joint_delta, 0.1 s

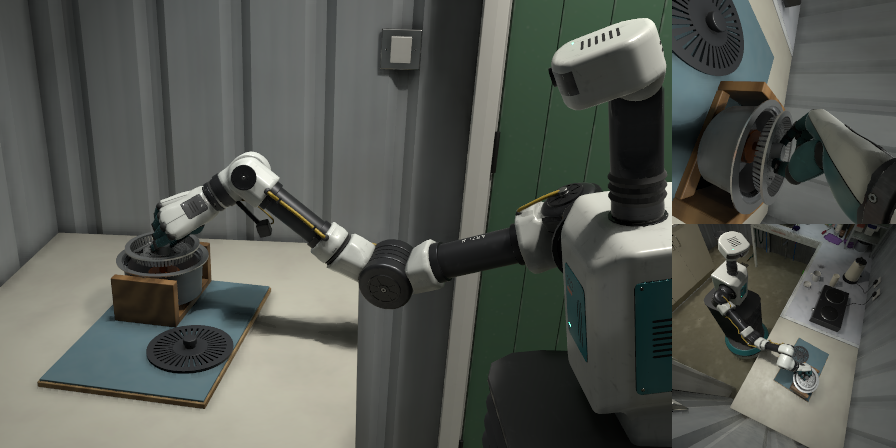R joints 67 19 70 29 -73 -75, 765 -386 132, 58 -42 -70, 59 81 0, 12, tips 15 29 124, 15 66 125, 7 45 62, -10 43 56, -22 42 51. Torso joints 189. Camera 418 806 669, 2 -93 -37, -100 -3 3

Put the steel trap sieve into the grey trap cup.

R487501490507511499488t500510498i501490497m500500500r500499500l501499501
